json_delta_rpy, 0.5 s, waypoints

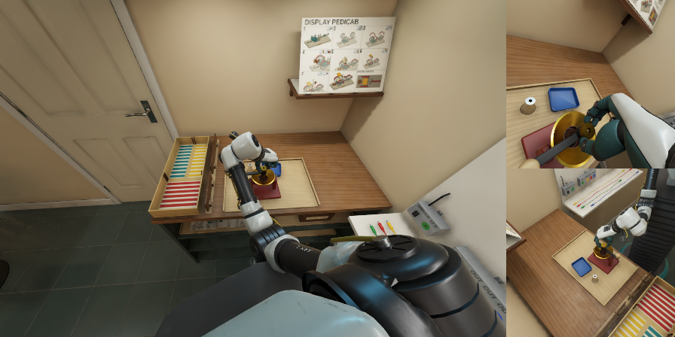R 498 -282 1001, 1 1 -100, 27 -96 0, 25, tips 15 26 125, 24 65 125, 6 67 125, -10 40 66, -21 39 60. Camera 64 -35 1551, 61 -28 -74, -41 -91 0

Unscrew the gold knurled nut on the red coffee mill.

{"arm": {"position": {"x": 0.2, "y": 0.2, "z": 0.9}, "rotation": {"roll": -0.3, "pitch": 0.7, "yaw": 16.7}, "grip": 0.06, "thumb": {"thumb_x": 2.6, "thumb_y": 19.3, "thumb_z": -6.4}, "index": {"index_x": -1.5, "index_y": -9.2, "index_z": -3.0}, "middle": {"middle_x": -1.0, "middle_y": -8.0, "middle_z": -3.7}, "ring": {"ring_x": 0.0, "ring_y": 0.1, "ring_z": -3.0}, "little": {"little_x": 1.0, "little_y": 0.0, "little_z": -3.0}}}
